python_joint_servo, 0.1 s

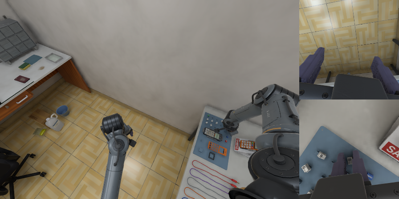R joints 39 76 -125 72 -22 -18 -144, 58 -734 822, -22 -45 -87, -90 44 0, 16. L joints 28 -13 -46 85 28 -115 21, 456 -81 1074, 0 0 -100, 0 -100 0, 94. Torso joints 606. Base. Camera 213 -49 1729, 43 -39 -82, -68 -74 0
right.servo_j([0.684, 1.321, -2.188, 1.259, -0.380, -0.317, -2.518])
right.gripper.move(0.016)
left.servo_j([0.483, -0.219, -0.795, 1.475, 0.480, -2.011, 0.359])
left.gripper.move(0.094)
torso.move(0.606)
base.move(0.000, 0.000, 0.000)

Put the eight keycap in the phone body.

right.servo_j([0.693, 1.333, -2.187, 1.273, -0.386, -0.323, -2.524])
right.gripper.move(0.023)
